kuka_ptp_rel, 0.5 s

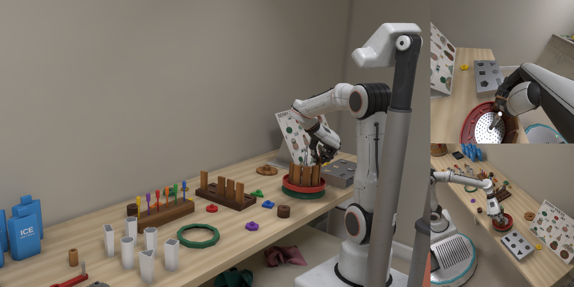R joints 23 4 108 -67 72 104, 514 -357 146, 30 -19 -93, -49 -87 2, 3, tips 21 53 176, 33 77 178, 9 78 178, -14 61 80, -31 60 72. Torso joints 320. Base. Camera -536 1112 734, 73 -62 -29, -64 -77 2

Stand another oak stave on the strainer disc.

PTP_REL {A1 0.04, A2 0.65, A3 0.95, A4 -0.20, A5 -1.37, A6 1.78}
GRIP(0.0)
